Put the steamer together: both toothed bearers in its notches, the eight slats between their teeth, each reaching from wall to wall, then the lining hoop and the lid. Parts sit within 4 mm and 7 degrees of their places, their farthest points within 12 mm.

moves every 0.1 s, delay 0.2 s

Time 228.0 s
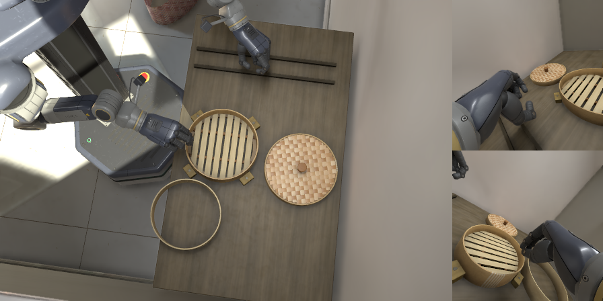C578 R468831335555581477574441469000t515542624i524550625m506550625r490540565l478539559e351842357 L516831386508586450423537552012t517472606i518434608m506456574r490460566l479461559e473770496

Rt500485500i502516501m500517501r500500502l500500502
Rt500485501i500515500m500514501
Rl500500501
hold
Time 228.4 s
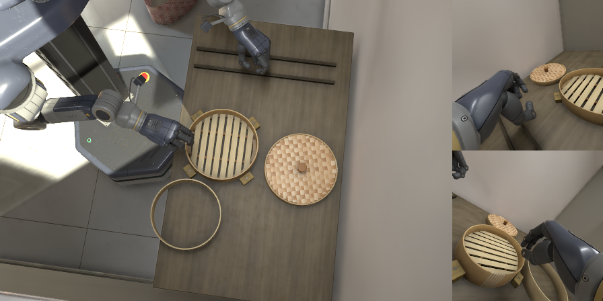C578 R468831335555581477574441469015t515532624i525561626m506563625r490540565l478539559e351842357 L516831386508586450423537552012t517472606i518434608m506456574r490460566l479461559e473770496

Rm500501500
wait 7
R498500500
hold
hold
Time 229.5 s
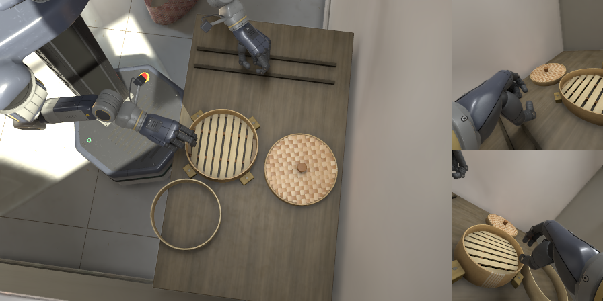C578 R468831335555581477574441469026t515526625i524568625m506567626r490540566l478539560e350842357 L516831386508586450423537552012t517472606i518434608m506456574r490460566l479461559e473770496

hold
R497501496500502500500
R494504492500504501500
R490508486501507501500
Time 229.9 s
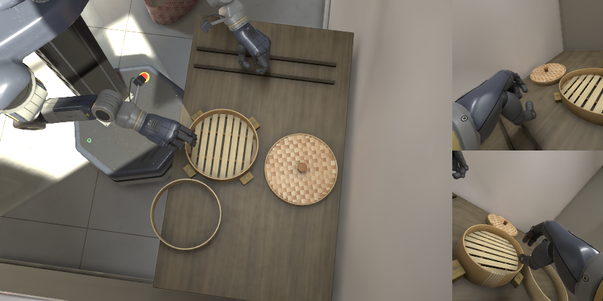C578 R467832334554581477574441468026t515526625i524568625m506567626r490540566l478539560e350842358 L516831386508586450423537552012t517472606i518434608m506456574r490460566l479461559e473770496

R486511479501511502500
R483514472502515503500
R480516468502517503500
R479518466502518503500
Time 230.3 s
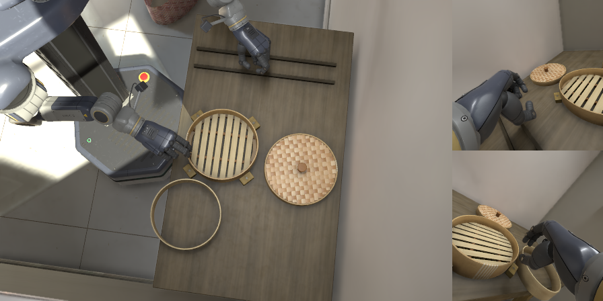C578 R462837325547583470570444455026t515526625i524568625m506567626r490540566l478539560e348840361 L516831386508586450423537552012t517472606i518434608m506456574r490460566l479461559e473770496

R479518466502518503500
R482515470502516502500
R485512476502513502500
R489508483501509501500
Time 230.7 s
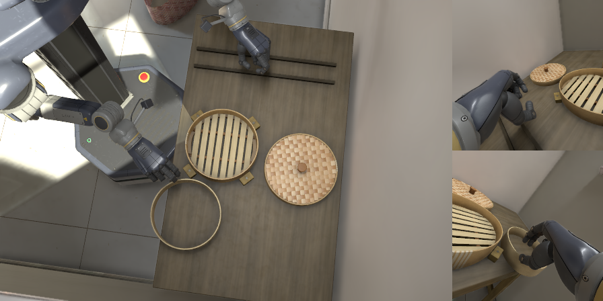C578 R453845309534586462556449435026t515526625i524568625m506567626r490540566l478539560e348839365 L516831386508586450423537552012t517472606i518434608m506456574r490460566l479461559e473770496

R493505490501505501500
R496502495500503501500
R498500498500501500500
hold
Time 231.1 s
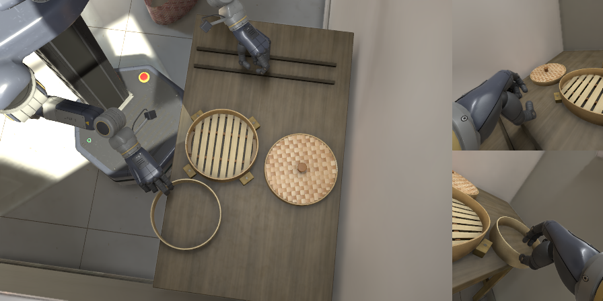C578 R450847305530587460552450431026t515526625i524568625m506567626r490540566l478539560e349840366 L516831386508586450423537552012t517472606i518434608m506456574r490460566l479461559e473770496

hold
R500502501
R500506501
R499510500
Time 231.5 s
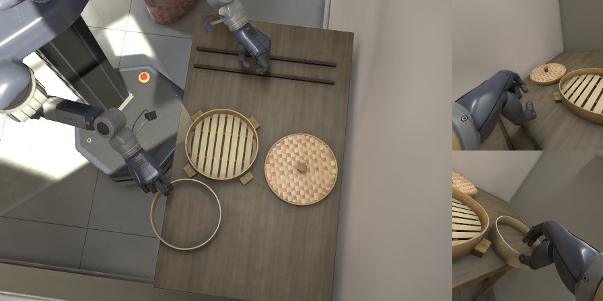C578 R450847305530587460552450431026t515526625i524568625m506567626r490540566l478539560e349840366 L516831386508586450423537552012t517472606i518434608m506456574r490460566l479461559e473770496

R499513499499500500500
R499513500
R499511500
R499507500
